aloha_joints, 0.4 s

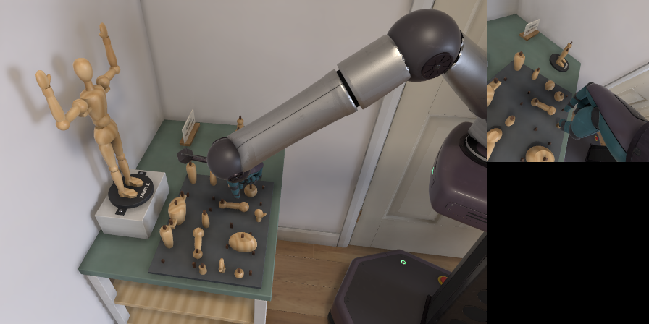R joints -50 61 -12 65 -25 73 125, 542 299 141, 1 -1 -100, 31 -95 2, 7, tips 15 31 124, 15 63 125, 7 44 74, -10 40 66, -21 39 60. Torso joints 680. Camera 218 763 745, 41 -62 -67, -84 -55 -1
[-0.865, 1.058, -0.209, 1.142, -0.436, 1.267, 2.188, 0.08, 0.015, 0.031, 0.124, 0.015, 0.063, 0.125, 0.007, 0.044, 0.074, -0.010, 0.040, 0.066, -0.021, 0.039, 0.060, 0.680]

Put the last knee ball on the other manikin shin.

[-0.988, 1.177, -0.172, 0.975, -0.370, 1.392, 2.301, 0.08, 0.015, 0.030, 0.125, 0.015, 0.063, 0.125, 0.007, 0.044, 0.074, -0.010, 0.040, 0.065, -0.021, 0.039, 0.060, 0.680]
